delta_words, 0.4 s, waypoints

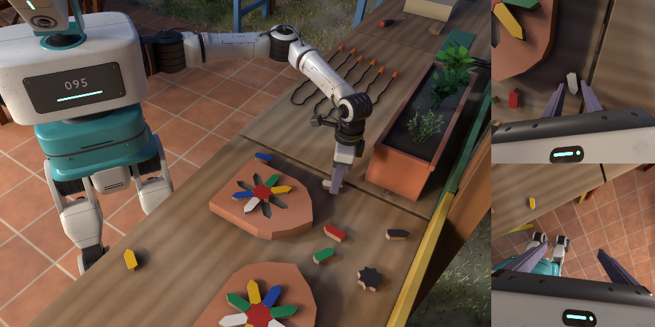R -532 465 495, 0 100 0, -92 0 -39, 128. L 262 779 724, 0 100 0, 25 0 97, 40. Base. Camera 1620, 1 70 72, 100 -1 0

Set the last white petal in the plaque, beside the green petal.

L right 0 tipaway 0 close 29 B500500500
